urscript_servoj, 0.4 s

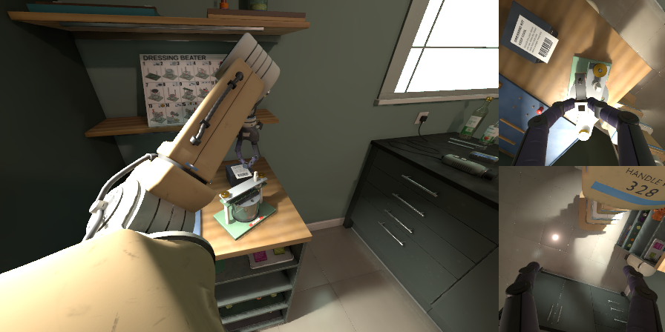R joints 170 19 -118 104 -84 71 68, 256 -203 425, 0 0 -100, 0 100 0, 126, tips 0 -74 146, 0 74 147. L joints 129 20 109 72 70 43 -69, 344 599 225, 0 0 -100, 43 -90 0, 13, tips 0 15 145, 0 -15 146. Torso joints 535. Base. Head 61 31. Camera 62 80 567, 42 75 -52, 87 -49 0
servoj([2.9602, 0.3332, -2.0605, 1.8091, -1.4684, 1.2405, 1.1913]) # right
rq_move(0) # right
set_thumb([0.000, -0.074, 0.146]) # right
set_index([0.000, 0.074, 0.147]) # right
servoj([2.2444, 0.3489, 1.8951, 1.2564, 1.2231, 0.7564, -1.1964]) # left
rq_move(228) # left
set_thumb([0.000, 0.015, 0.145]) # left
set_index([0.000, -0.015, 0.146]) # left
set_torso([0.535])
set_base([0.000, 0.000, 0.0000])
set_head([1.0596, 0.5426])

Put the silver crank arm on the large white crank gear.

servoj([2.9620, 0.3318, -2.0612, 1.8077, -1.4696, 1.2425, 1.1889]) # right
servoj([2.2263, 0.3198, 1.9391, 1.2453, 1.2169, 0.7540, -1.3749]) # left
rq_move(255) # left
set_thumb([0.000, -0.007, 0.134]) # left
set_index([0.000, 0.017, 0.128]) # left
set_base([0.000, 0.000, -0.0002])
set_head([1.0604, 0.5397])
